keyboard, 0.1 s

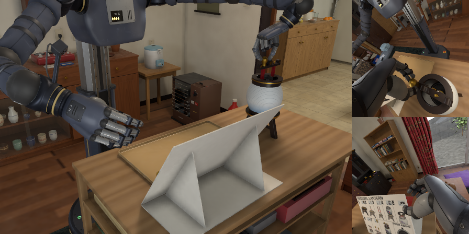R -95 293 619, 73 48 48, 56 -1 -83, 34, tips 15 23 125, 21 71 125, 4 71 125, -12 72 122, -28 74 109. L 343 289 1198, 0 100 1, 100 0 -2, 22, tips 15 -28 124, 24 -64 126, 6 -65 126, -10 -43 56, -22 -42 51. Base. Camera 618, 0 41 91, 100 -1 0

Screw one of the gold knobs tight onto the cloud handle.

L> r1 q12 z11 thumb 0 -1 0 ring 0 1 2 little -1 1 4
